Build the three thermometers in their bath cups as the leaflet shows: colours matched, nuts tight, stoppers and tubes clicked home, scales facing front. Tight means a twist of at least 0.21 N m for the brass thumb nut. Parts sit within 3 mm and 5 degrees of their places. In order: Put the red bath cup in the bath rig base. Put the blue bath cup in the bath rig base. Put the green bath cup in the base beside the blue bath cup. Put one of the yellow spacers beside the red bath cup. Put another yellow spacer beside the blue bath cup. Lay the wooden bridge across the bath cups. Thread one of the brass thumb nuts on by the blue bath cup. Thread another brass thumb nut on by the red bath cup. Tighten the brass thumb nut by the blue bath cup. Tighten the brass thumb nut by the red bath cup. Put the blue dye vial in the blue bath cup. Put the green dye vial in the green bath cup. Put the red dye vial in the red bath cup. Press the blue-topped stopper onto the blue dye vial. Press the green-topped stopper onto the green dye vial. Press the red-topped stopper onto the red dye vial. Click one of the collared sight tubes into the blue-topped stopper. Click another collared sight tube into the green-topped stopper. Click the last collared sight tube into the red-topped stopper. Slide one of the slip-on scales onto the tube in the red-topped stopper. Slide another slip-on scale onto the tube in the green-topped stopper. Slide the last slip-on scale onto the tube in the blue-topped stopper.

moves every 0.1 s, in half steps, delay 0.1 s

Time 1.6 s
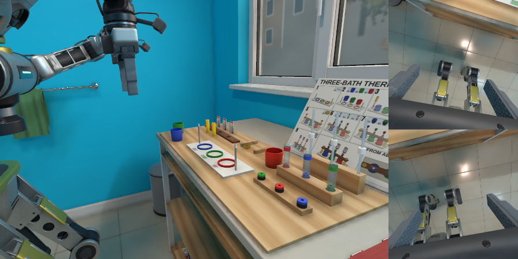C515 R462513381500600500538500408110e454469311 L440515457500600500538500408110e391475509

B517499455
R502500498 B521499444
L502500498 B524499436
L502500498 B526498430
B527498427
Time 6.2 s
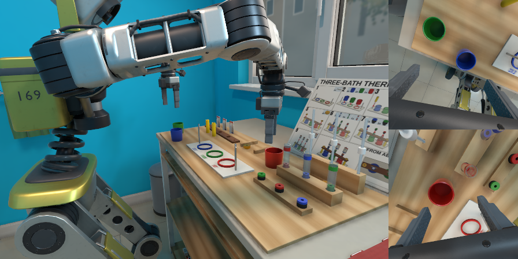C515 R557557413499600499456499410080e521488352 L471541504500600500553500415110e404496529

R515530513
R507516505 L500500500
hold
hold
hold
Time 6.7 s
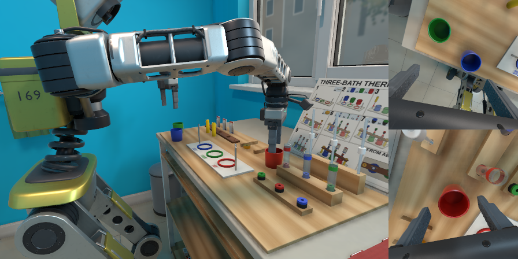C515 R561565416500600500452500412080e521493358 L470542506500600500554500416110e402496529

hold
R498512500
R498528500
R498540500
R500542500
R500530500
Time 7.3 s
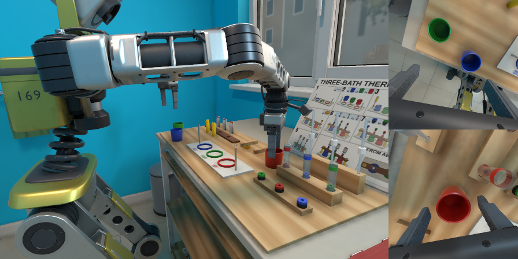C515 R561570416500600500452500412080e521496359 L470542506500600500554500416110e402496529

R498518500
hold
R500502500
R500500500500500500470
hold
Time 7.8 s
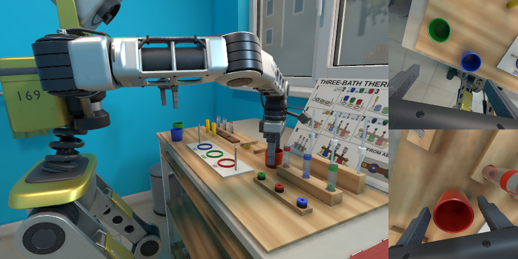C515 R561574416500600500452500412080e521499359 L470542506500600500554500416110e402496529

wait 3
R500500500500500500494
hold
hold
R500492500
R500482500
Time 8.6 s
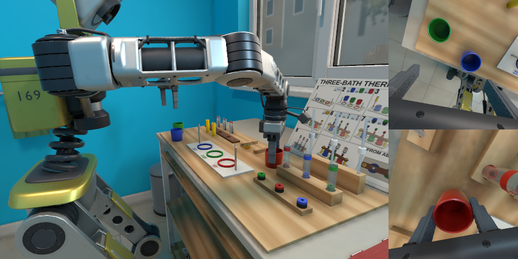C515 R560574416500600500452500412054e521499359 L470542506500600500554500416110e402496529

R492468500e501470496
R480454502e501464485
R460442504e498454474
R440434507e498450474
R426430508
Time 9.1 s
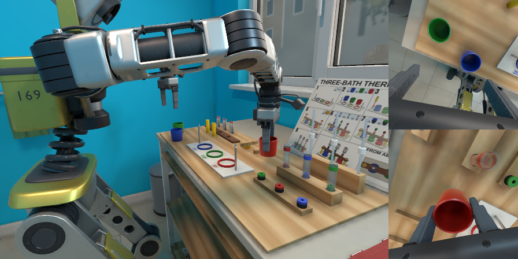C515 R554563417501600500452501412054e521491356 L470542506500600500554500416110e402496529

R418432507
R409442507
R406460510
R416506510
R434552508
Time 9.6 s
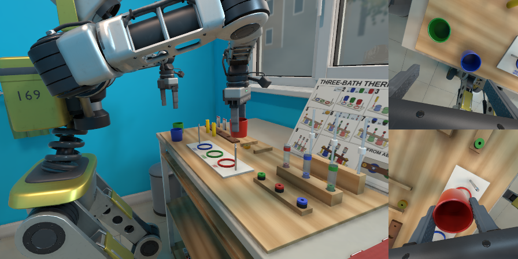C515 R531548419501600500452501412054e519478349 L470542506500600500554500416110e402496529

R462572504e505522515
R484568501
R496552501
R500534500
R500516500
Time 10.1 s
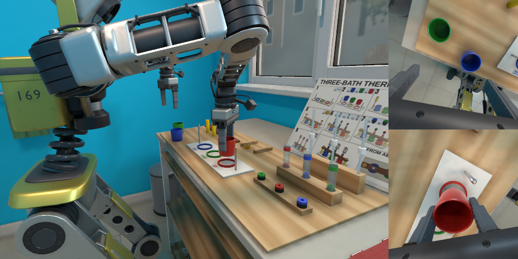C515 R524565420500600500452500412054e521483352 L470542506500600500554500416110e402496529

hold
hold
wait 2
R502504500
R502512500
R500524500
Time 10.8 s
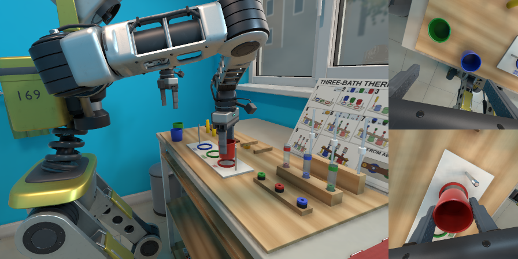C515 R524566420500600500452500412054e521485353 L470542506500600500554500416110e402496529

R500532500
R500526500
R500516500
hold
hold
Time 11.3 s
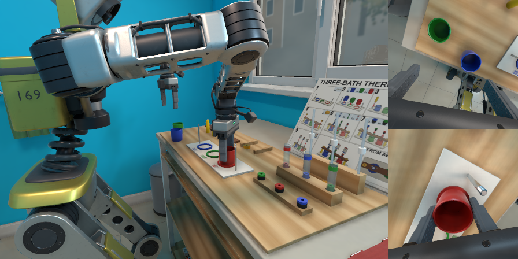C515 R524572420500600500452500412054e521488354 L470542506500600500554500416110e402496529

R500502500500500500514
hold
hold
hold
R500498500 L502502498500498500500
R500490500 L506514491500492500500
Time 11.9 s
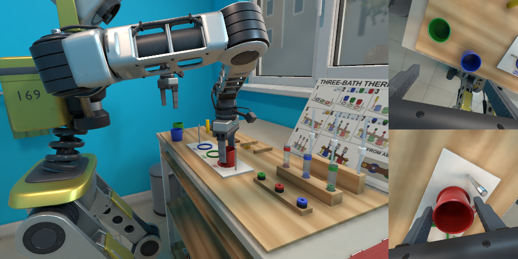C515 R524573420500600500452500412068e521488354 L470542506500600500554500416110e402496529

R500478500 L510530481500486500470
R500462500 L518550472500478500500
R500448498 L523564464500474500500
R501432494 L523570464500476498500
R498418482 L518566470500482498500
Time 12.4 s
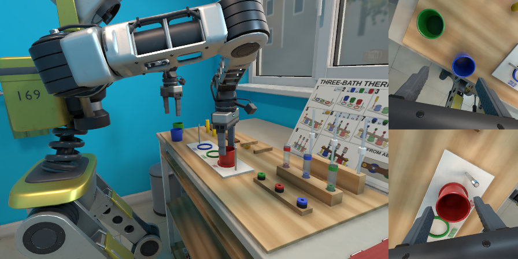C515 R524565420500600500452500412068e521484352 L474553500499600500566501425080e408497530

R497416458e493476477 L510550481500490498500e523502501
R497422431e480454427 L505532493
R497440409e474456405 L502514498
R494460395
R494482387 L500500500
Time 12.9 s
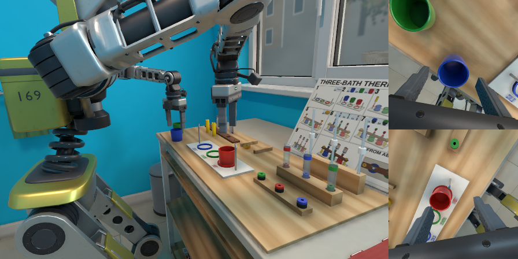C515 R523544406501600500452501412068e516473335 L476564496500600500573500431080e414498530

R496496384
R496500384
R494502385e439522398
R494502385
R496502384
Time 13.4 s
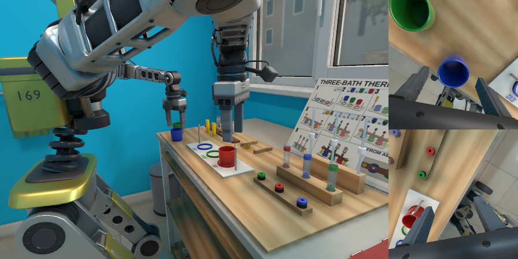C515 R522541375500600501452501412068e504477305 L476565496500600500572500431080e414498530

R496504384
R494504387
R495502401
R497502419
R498502443
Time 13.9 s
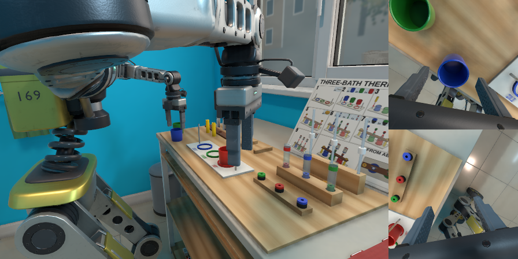C515 R520542345500600501452501412068e482490283 L476564496501600500572500431080e414498530

R500502463
R502500481
R501500494
hold
hold
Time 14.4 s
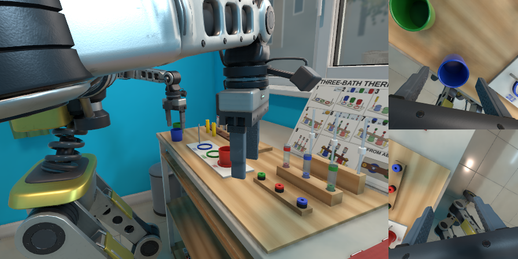C515 R520542336500600500452500412068e475495280 L476564496501600500572500431080e414498530

L500514500
L500528500
L500540500500500502500
L500542500
L500532500
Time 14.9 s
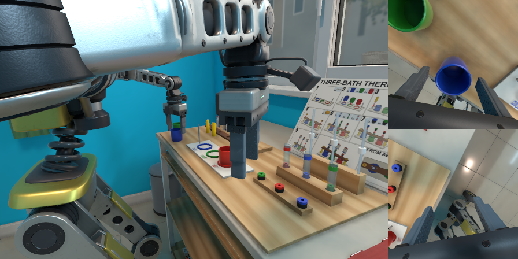C515 R520542336500600500452500412068e475495280 L476571496499600500572501431080e415499530

L500516500
L500506500
L500502500
hold
L500500500498500500470
